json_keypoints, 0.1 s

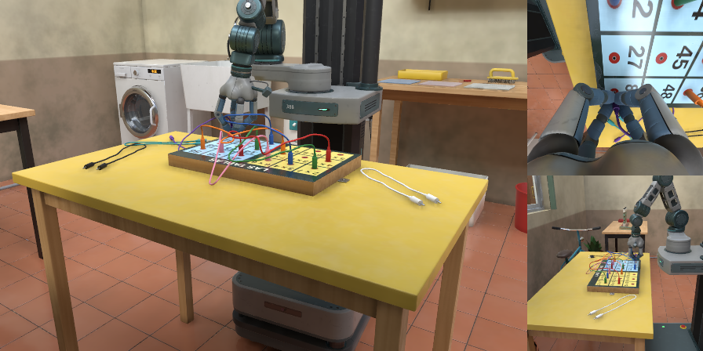R 298 -142 66, -2 -16 -99, 63 -77 12, 11, tips 0 -12 153, 9 0 152, 0 18 156, -16 0 155. Base. Camera 1447 556 349, -84 -44 -31, -46 89 -1
{"arm": {"points": [300.3, -122.4, 184.6, 288.4, -130.2, 64.4, 308.1, -154.0, 68.0], "thumb": [0.0, -11.8, 153.3], "index": [9.0, 0.0, 152.4], "middle": [0.0, 18.2, 155.8], "ring": [-15.9, 0.0, 155.3]}, "base": [0.0, 0.0, 0.000]}

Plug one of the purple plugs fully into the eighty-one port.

{"arm": {"points": [297.9, -135.7, 185.9, 287.3, -126.5, 65.5, 308.8, -152.9, 66.4], "thumb": [0.0, -17.7, 156.1], "index": [15.8, 0.0, 155.3], "middle": [0.0, 16.2, 155.8], "ring": [-14.1, 0.0, 155.4]}, "base": [-0.1, 0.0, 0.000]}
